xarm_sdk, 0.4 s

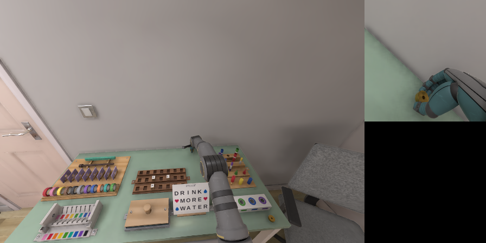R 701 17 31, 0 0 -100, 100 -10 0, 19, tips 12 24 104, 18 55 106, 3 56 105. Base. Camera 30 151 723, 84 -8 -53, -9 -100 0
arm.set_servo_cartesian([700.6, 16.6, 30.6, 179.9, 0.0, 84.3])
arm.set_gripper_position(205)
arm.move_thumb(12.4, 23.9, 104.3)
arm.move_index(17.9, 55.4, 105.6)
arm.move_middle(3.2, 56.4, 104.9)
base.move(0.0, 0.0, 0.0)

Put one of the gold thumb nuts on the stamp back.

arm.set_servo_cartesian([665.7, 47.4, 93.6, 180.3, -0.2, 105.1])
arm.set_gripper_position(46)
arm.move_thumb(14.1, 41.2, 98.8)
arm.move_index(17.2, 43.5, 102.2)
arm.move_middle(3.6, 51.5, 103.3)
